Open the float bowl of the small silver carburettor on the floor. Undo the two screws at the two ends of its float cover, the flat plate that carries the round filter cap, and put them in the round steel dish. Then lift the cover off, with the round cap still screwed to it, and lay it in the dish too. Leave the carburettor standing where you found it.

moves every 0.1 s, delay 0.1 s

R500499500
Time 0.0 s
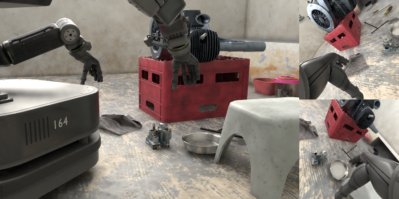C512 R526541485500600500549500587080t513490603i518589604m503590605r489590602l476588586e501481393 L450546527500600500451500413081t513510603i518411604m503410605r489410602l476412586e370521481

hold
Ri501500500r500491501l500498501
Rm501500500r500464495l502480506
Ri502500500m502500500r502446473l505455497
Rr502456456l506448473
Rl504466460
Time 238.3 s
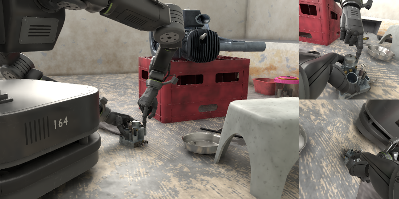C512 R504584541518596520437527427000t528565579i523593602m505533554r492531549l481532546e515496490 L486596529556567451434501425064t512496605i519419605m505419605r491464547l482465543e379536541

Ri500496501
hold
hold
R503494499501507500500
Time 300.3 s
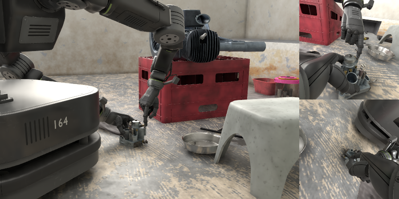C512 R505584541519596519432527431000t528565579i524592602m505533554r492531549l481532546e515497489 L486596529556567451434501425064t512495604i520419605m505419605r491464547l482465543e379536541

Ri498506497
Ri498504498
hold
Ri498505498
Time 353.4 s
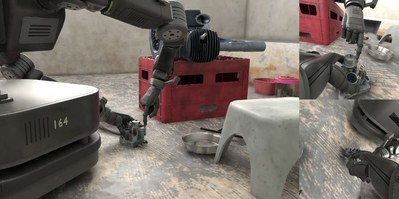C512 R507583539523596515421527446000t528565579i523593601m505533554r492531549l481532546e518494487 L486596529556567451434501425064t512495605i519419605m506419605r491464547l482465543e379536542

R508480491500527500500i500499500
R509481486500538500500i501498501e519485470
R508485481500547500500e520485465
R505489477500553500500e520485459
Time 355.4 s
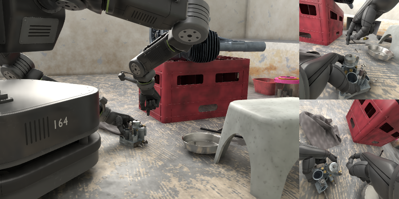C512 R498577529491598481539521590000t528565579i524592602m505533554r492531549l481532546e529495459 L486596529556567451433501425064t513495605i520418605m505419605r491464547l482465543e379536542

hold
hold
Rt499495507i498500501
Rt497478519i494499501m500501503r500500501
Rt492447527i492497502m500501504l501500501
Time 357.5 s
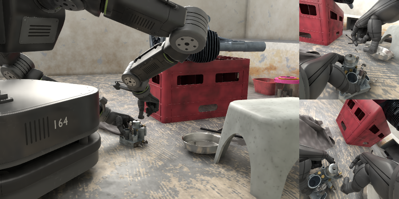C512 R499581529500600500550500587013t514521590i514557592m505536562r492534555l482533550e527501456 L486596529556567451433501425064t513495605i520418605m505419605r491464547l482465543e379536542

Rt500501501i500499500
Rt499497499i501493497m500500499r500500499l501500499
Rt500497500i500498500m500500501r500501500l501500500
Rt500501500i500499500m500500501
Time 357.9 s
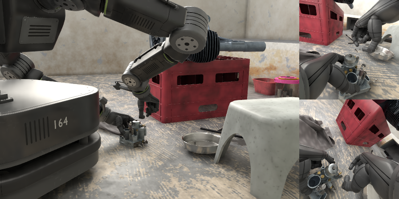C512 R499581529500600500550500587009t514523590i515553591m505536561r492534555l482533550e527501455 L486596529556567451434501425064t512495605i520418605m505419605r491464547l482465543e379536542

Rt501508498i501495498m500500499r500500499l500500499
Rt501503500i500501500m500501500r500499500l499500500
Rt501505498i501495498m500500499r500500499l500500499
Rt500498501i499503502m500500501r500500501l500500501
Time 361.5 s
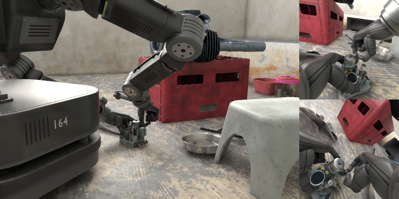C512 R499589529500600500550500587000t514531589i516547591m505537556r492534550l482534546e525506457 L486596529556567451434501425064t512495605i520419605m505419605r491464547l482465543e379536541

R499499500i501496498l500500499
R499498500 Lt504467495i499513501
R499497500
R499495500
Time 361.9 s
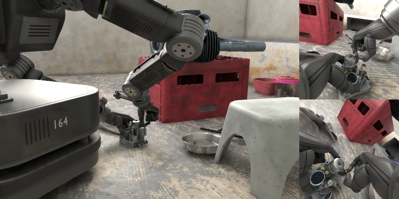C512 R499589529500600500550500587000t514530590i516546591m505537556r492534550l482534545e525506457 L486596529556567451434501425064t513495605i520419605m505419605r491464547l482465543e379536541

R499494500t501503499
R500493500t501502499i500497499
R500493500m500500501l500500501
R500492500i500498499
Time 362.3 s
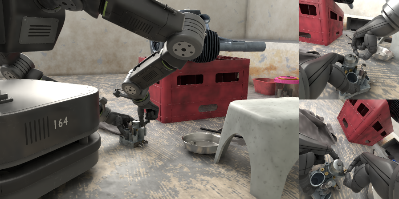C512 R499588529500600500550500587000t515530590i516546591m505537556r492534550l482534545e526505456 L486596529556567451433501425064t513495605i520419605m505419605r491464547l482465543e379536542

R500490499r500500501e503493500
R500488500
R500487500
R500487500
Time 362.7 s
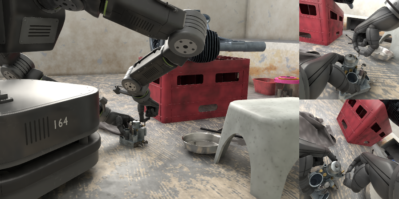C512 R499584529500600500550500587000t515530590i516546591m505537556r492534551l482534546e527503456 L486596529556567451433501425064t513495605i520419605m505419605r491464547l482465543e379536542

R500491500
hold
hold
hold
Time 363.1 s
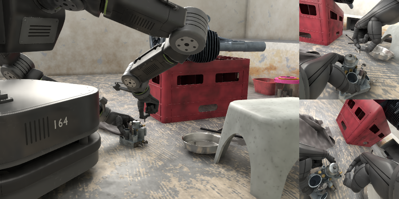C512 R499582529500600500550500587000t515530590i516546591m505537556r492534551l482534546e527502455 L486596529556567451433501425064t513495605i520419605m505419605r491464547l482465543e379536542

R509497495500502499500
R519494490500505499500
R529493484500508500500
R535493481500510500500 Lt502467495
R538495479500511500500e505487476
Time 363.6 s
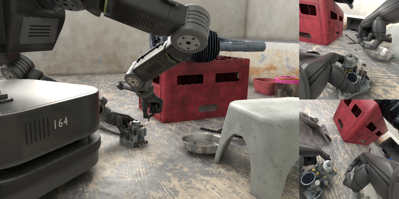C512 R504580527500600500554500584000t515530590i516546591m505537556r492534551l482534546e528500452 L486596529556567451433501425064t513495605i520419605m505419605r491464547l482465543e379536542

R539496479500512500500e504487477
R540497479500512499500e503488478
R540498479500512499500e502489479
R540499479500511499500
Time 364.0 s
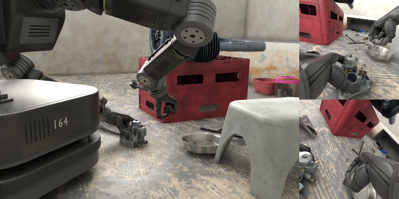C512 R517579520500600500564500576000t515530590i516546591m505537556r492534551l482534546e530496443 L486596529556567451434501425064t513495605i520419605m505419605r491464547l482465543e379536541

R539500479500511500500
R539500479500511500500
R539502479500512500500
R540504479500512499500
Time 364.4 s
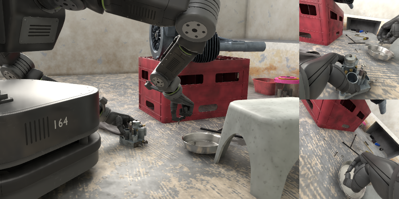C512 R530579512500600500574500567000t515530590i516546591m505537556r492534551l482534546e530492436 L486596529556567451434501425064t513495605i520419605m505419605r491464547l482465543e379536541

R538506480500511499500
R533510482
R526512486
R516510491
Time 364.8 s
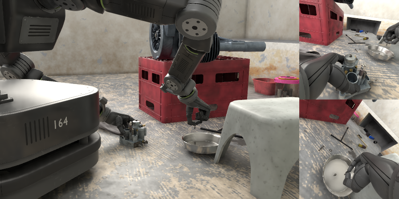C512 R543582506500600500582500558000t515530590i516546591m505537556r492534551l482534546e530491432 L486596529556567451434501425064t513495605i520419605m505419605r491464547l482465543e379536541

hold
Lt501467495
hold
hold
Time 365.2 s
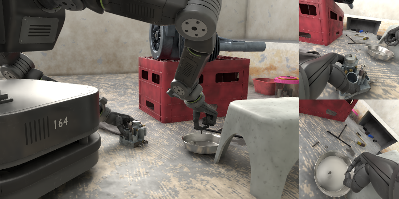C512 R547584503500600500582500557000t515530590i516546591m505537556r492534551l482534546e529492432 L486596529556567451434501425064t513495605i520419605m505419605r491464547l482465543e379536541

R500510500
R500520500
R500528500e499514515
R499528500e498515515
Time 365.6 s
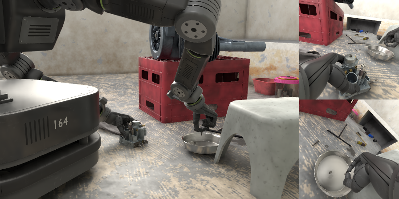C512 R548587503500600500582500557000t515530590i516546591m505537556r492534551l482534546e529494433 L486596529556567451434501425064t512495605i520419605m505419605r491464547l482465543e379536541

R499524500e498513514
R499519500
R500513500
R500509501
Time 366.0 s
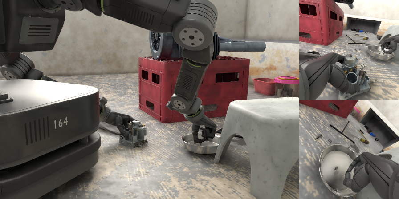C512 R547596503500600500582500557000t515530590i516546591m505537556r492534551l482534546e529498438 L486596529556567451434501425064t512495605i520419605m505419605r491464547l482465543e379536541

hold
hold
hold
hold
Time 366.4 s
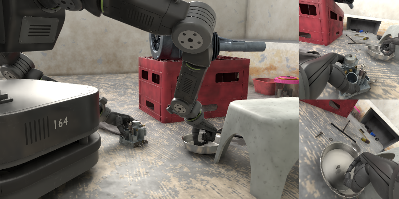C512 R547599504501600500582500557000t515530590i516546591m505537556r492534551l482534546e528499439 L486596529556567451434501425064t512495605i520419605m505419605r491464547l482465543e379536541

Rt500501500i500499500
Rt500499500i500501500
Rt500498500i500502500
Rt500497500i500503500
Rt500497500
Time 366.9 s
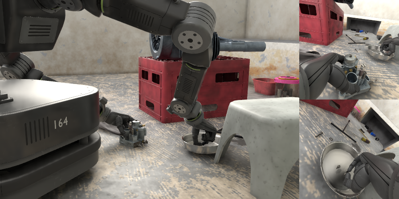C512 R547599504500600500582500557001t515529590i516547591m505537556r492534551l482534546e528500439 L486596529556567451434501425064t512495605i520419605m505419605r491464547l482465543e379536541

Rt500494501i499507500m500500501r500500501l500500501
Rt500497500m500499504r500499502l501499502
Rt500498500r500499504l501499503
Rm500500504
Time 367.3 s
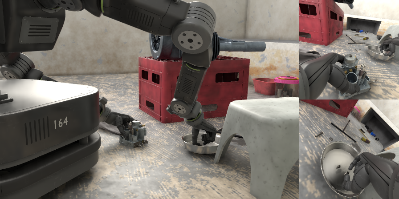C512 R547599504500600500582500557008t515524590i515554591m505537559r492534552l482533547e528500439 L486596529556567451434501425064t512495605i520419605m505419605r491464547l482465543e379536541

hold
Rt500500501m500500502l500500501
Rr500500501l500500501
Rl500500501
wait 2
R500488500
R500477500
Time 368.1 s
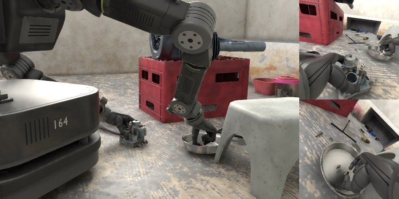C512 R547599504500600500582500557008t514524591i515555591m505536562r492533555l482533550e528500439 L486596529556567451434501425064t512495605i520419605m505419605r491464547l482465543e379536541

R500461500
R500455499 Lt503467495
R500464499
hold
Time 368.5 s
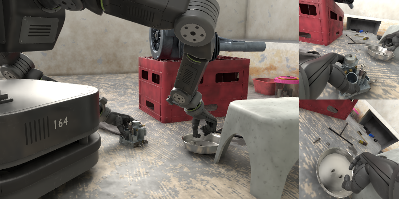C512 R547589504501600500582500557008t515524591i515555591m505536562r492533555l482533550e529494434 L486596529556567451434501425064t512495605i520419605m505419605r491464547l482465543e379536541

hold
hold
hold
Rt500499501i500501502m500500501
Rt500494507i499508509m499501510
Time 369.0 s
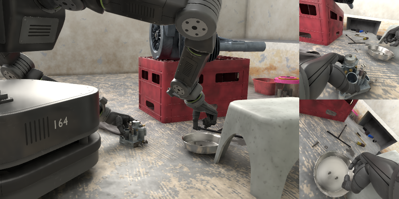C512 R547584503500600500582500557008t514524591i515555591m505536562r492533555l482533550e530492432 L486596529556567451433501425064t512495605i520419605m505419605r491464547l482465543e379536541

Rt500482513i500520514m499511529
Rt501474512i503528511m499537540
Rt499473506i506525504m500549532
Rt498482500i502513499m501537514
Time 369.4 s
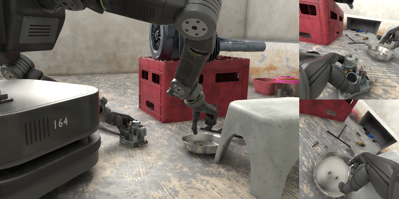C512 R547584503500600500582500557052t515504604i516580606m504556599r492533555l482533550e530492432 L486596529556567451433501425064t512495605i520419605m505419605r491464547l482465543e379536541

Rt498490498i503505498m501523501
Rt499496499m501510499
hold
hold
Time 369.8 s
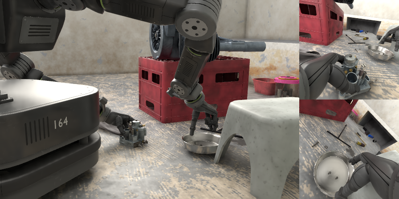C512 R547584503500600500582500557080t513490603i519586605m505589605r492533555l482533550e530492432 L486596529556567451433501425064t512495605i520419605m505419605r491464547l482465543e379536541

hold
R495488503t500510501i500496500m500494500 Lt501483499i500506501m500512499
R489478506500499500500t500512501i500491500m500488500 Lt499500500i500500501m500501500
R478470511t500512501i500491500m500488500 Lt500501500i500499500m500499500
R469471515500498500500t500512500m500488500 Lt500501500i500499500m500499500
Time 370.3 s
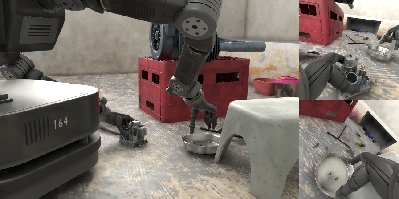C512 R546581504500600500582500557072t513497605i519581607m505584605r492533555l482533550e530491431 L486596529556567451433501425066t512497604i520418605m505418605r491464547l482465543e379536541

R462474519500497500500t500505500i501494499m500489500e502497508 Lt501501500i500499500m500498500
R458478521t500505500i501497499m500495500e503499514 Lt501501500i500498500m500497500
R456482522500497500500t500504500i500497500m500496500 Lt501511499i500494499m500493500r500500502l500501503
R455485523500497501500t500501500i500501500m500499500 L499499501t500513498r500501503
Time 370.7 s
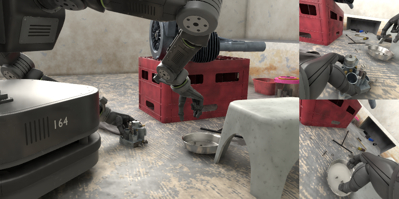C512 R535572510501600500580499559052t513506605i520572605m505570605r492533555l482533550e530489433 L486596529556567451434501425071t512499604i520415605m505416605r491464547l482465543e379536542

R455488523500497501500t500505500i500498500m500497500r500500499l500500499 L497495503t500510499i500496499r500502506l500502505
R455490523500497500500t500501500m500499500r499500500l500500501 L493491506i500499500m500499500
R454492523500497500500t500502500i500499500m500499500l500500501 L488485510i500501500r500500503l500500502
R453495524500497500500t500499500i500498500l500500501e497512538 L484481514r500500502l501500501
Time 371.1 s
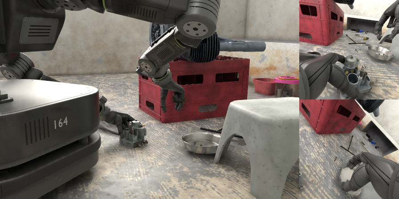C512 R519568518500600500579500562046t513510605i520571605m505568605r492533555l482533550e531492441 L486594530556567451434501425081t512511603i520409604m505410605r492466552l482467547e378536543

R453498524500497500500e495513541 L479475518r500500502l501500501
R453501523500497500500e492514543 L475469522l501501502
R454506523r501500500e490513546 L471465526l500500501
R456511522500498500500e488504552 L468462527l500500501
